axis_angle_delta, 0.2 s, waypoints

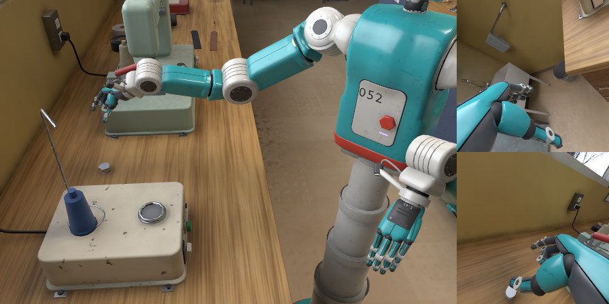R 364 -540 171, 63 -15 -77, -15 -99 7, 31, tips 10 3 82, 10 59 83, 4 29 49, -7 26 44, -14 26 40. L 283 128 152, 0 0 -100, -100 0 0, 63, tips 10 8 81, 14 -69 82, 3 -70 83, -8 -70 80, -19 -69 68. Camera 740 209 650, -59 -53 -61, -67 75 -1

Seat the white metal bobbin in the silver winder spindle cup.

right position: 0.0 0.1 -2.1; rotation: -0.63 -0.50 0.60 0.4; thumb: 0.0 0.0 0.0; index: 0.0 0.0 0.0; middle: 0.0 0.0 0.0; ring: 0.0 0.0 0.0; little: 0.0 0.0 -0.1
left position: -0.1 0.0 -2.0
